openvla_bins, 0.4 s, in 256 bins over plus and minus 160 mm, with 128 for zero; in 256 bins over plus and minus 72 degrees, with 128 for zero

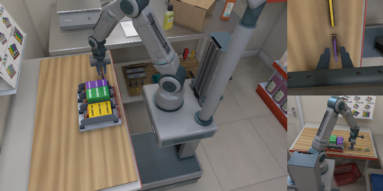R -245 -137 1233, -4 64 77, 97 -16 18, 24. Base. Camera 918, 4 -64 -77

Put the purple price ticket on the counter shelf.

128 131 132 128 128 128 1 128 128 128
